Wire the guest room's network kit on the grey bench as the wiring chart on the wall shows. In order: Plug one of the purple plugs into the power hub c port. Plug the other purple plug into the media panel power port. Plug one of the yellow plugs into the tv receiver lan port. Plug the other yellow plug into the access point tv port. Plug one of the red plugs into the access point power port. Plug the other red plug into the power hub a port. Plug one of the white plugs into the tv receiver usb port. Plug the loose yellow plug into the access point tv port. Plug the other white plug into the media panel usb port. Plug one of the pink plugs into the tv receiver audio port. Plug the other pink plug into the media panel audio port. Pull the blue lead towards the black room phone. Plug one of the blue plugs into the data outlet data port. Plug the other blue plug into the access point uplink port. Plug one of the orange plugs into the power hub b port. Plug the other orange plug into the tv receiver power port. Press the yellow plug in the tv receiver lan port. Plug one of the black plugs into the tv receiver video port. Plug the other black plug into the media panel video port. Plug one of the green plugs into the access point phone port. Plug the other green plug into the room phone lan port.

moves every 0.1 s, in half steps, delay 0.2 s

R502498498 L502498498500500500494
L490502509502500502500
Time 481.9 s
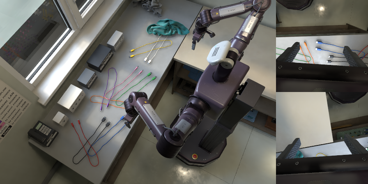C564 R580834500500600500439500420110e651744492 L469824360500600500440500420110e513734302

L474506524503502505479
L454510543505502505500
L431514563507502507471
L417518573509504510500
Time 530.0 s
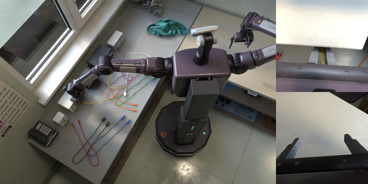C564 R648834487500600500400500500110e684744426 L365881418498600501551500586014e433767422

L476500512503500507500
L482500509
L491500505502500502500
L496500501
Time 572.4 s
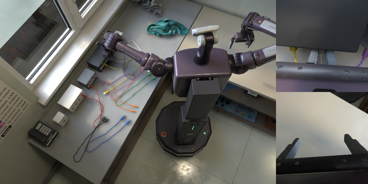C564 R648834487500600500400500500110e685744425 L415881509495600500550503587016e444761456

L485498508502500502500
L485500508502500500500
hold
L485500506500500500500
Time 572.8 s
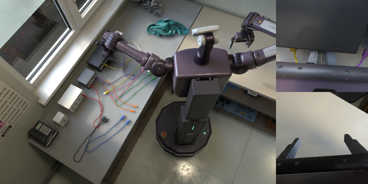C564 R648834487500600500400500500110e685744425 L415880509497600498550503587016e444762457

L489498504
L487500504500498500500
L487500506
L485498506
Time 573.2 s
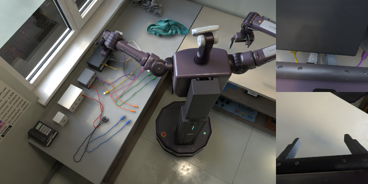C564 R648834487500600500400500500110e685744425 L414880509499600497550503586016e445762458

L485498506500500500500
L498502500
hold
hold
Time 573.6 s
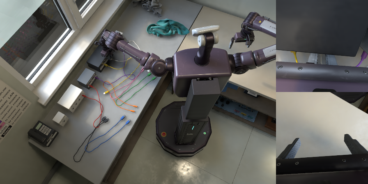C564 R648834487500600500400500500110e685744425 L414880509501600496550503586016e445763459

hold
hold
L498502498
L503502496
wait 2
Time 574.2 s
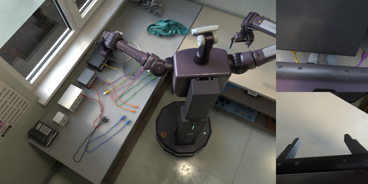C564 R648834487500600500400500500110e685744425 L414880509500600496550503587016e445762459

hold
L500498498500500500500
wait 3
L502498498500500500510
L502498498500500500509
hold
hold
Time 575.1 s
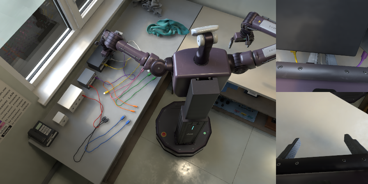C564 R648834487500600500400500500110e685744425 L414880509499600496550503587016e445762458

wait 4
L500498498
L500496498
L503480494
L506460489500498498500
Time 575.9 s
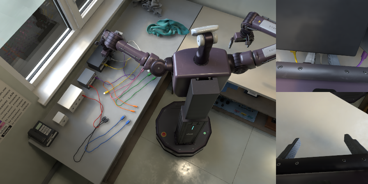C564 R648834487500600500400500500110e685744425 L414880509499600496550503587025e445762458

L502454462502484500500
L498462427502466500500e478472423
L495470406502456500500e487462421
L493476395502452500500e505446434
